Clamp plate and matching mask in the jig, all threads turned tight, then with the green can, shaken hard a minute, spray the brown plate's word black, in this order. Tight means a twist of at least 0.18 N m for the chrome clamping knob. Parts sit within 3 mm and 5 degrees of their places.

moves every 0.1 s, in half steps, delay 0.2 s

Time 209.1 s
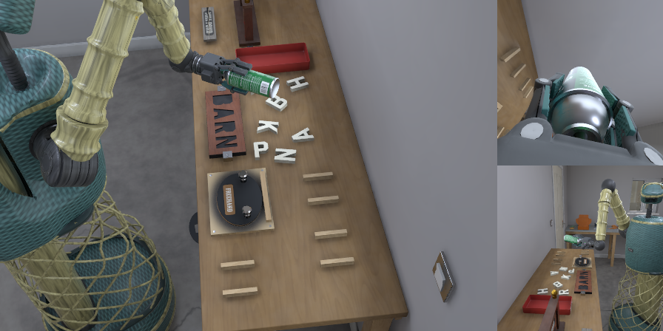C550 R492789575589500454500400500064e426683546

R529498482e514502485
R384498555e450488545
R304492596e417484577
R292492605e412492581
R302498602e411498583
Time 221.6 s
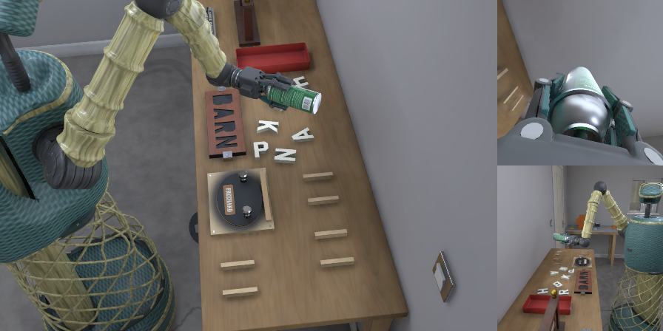C550 R501790569589501455501400500064e425683547

R339500577e422502571
R475502506e485502516
R613500443e553500455
R688502408e584502424
R700504399e587506421
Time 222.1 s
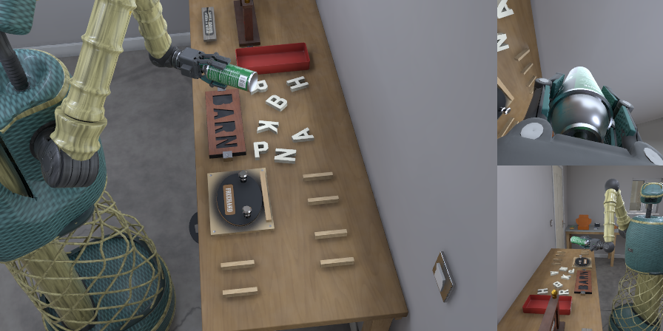C550 R470788586589500455500400500064e417682554

R692500403e582512420
R659496419e570514430
R529498482e512500484
R384498555e450486545
R304492596e419486579
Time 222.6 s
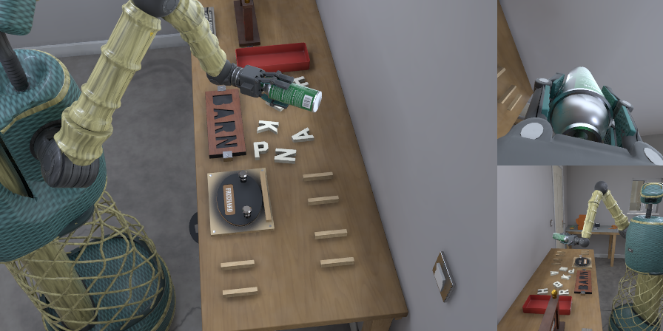C550 R517789562589500454500400500064e434684539

R292490605e413490582
R302496602e411498583
R339502577e422504571
R471502511e485502516
R613498446e553498455
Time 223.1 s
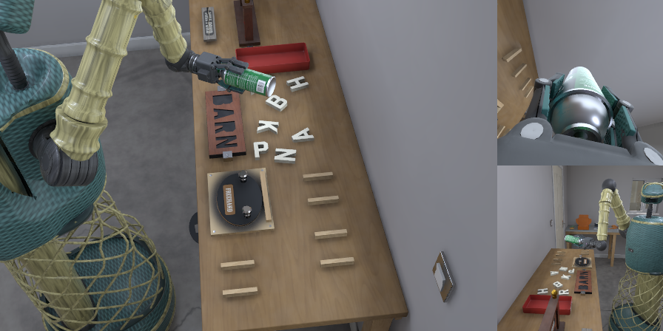C550 R468789587589500455500400500064e412682559

R689502406e584500424
R702506396e588506419
R692500403e584512418
R657496419e570512430
R528496484e512500484
